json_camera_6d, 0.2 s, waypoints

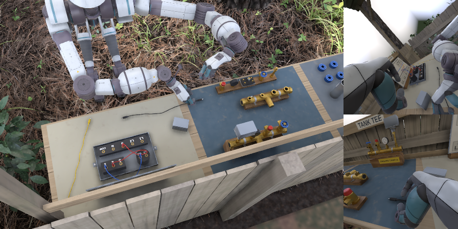R 129 -105 1935, 59 18 78, 27 88 -40, 12, tips 24 35 133, 26 81 135, 9 54 93. L 177 -187 1685, -33 76 57, 63 -27 72, 13, tips 24 -35 133, 26 -81 135, 8 -54 93. Base. Camera 1701, 6 -45 -89
{"right": {"position": [0.129, -0.105, 1.935], "rotation": [0.761, -0.447, -0.469, 0.265, 0.875, -0.405], "gripper": 0.012, "thumb": [0.024, 0.035, 0.133], "index": [0.026, 0.081, 0.135], "middle": [0.009, 0.054, 0.093]}, "left": {"position": [0.177, -0.187, 1.685], "rotation": [-0.701, -0.597, 0.390, 0.634, -0.272, 0.724], "gripper": 0.013, "thumb": [0.024, -0.035, 0.133], "index": [0.026, -0.081, 0.135], "middle": [0.008, -0.054, 0.093]}, "base": [0.000, 0.000, 0.000]}

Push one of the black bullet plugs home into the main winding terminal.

{"right": {"position": [0.142, -0.101, 1.943], "rotation": [0.761, -0.447, -0.469, 0.265, 0.875, -0.404], "gripper": 0.012, "thumb": [0.023, 0.035, 0.133], "index": [0.025, 0.081, 0.135], "middle": [0.009, 0.055, 0.093]}, "left": {"position": [0.177, -0.186, 1.685], "rotation": [-0.702, -0.597, 0.390, 0.634, -0.272, 0.724], "gripper": 0.013, "thumb": [0.024, -0.034, 0.133], "index": [0.026, -0.081, 0.135], "middle": [0.008, -0.054, 0.092]}, "base": [0.000, 0.000, 0.000]}
